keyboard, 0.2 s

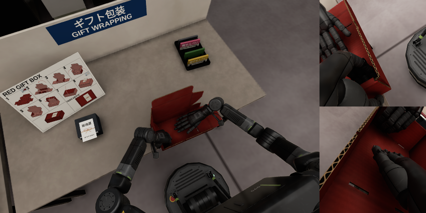R 201 1063 318, -12 99 -11, -92 -15 -37, 30, tips 56 104 74, 27 143 98, 5 154 101, -17 145 97, -40 123 85. L 23 1011 189, -7 98 -19, -91 -14 -38, 30, tips 16 -28 124, 21 -72 125, 4 -73 125, -12 -78 121, -27 -70 109. Base. Camera 1818, 1 92 39, 100 -1 0

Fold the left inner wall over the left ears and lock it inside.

R> x4 index -1 -1 1 L> i1 l2 x3
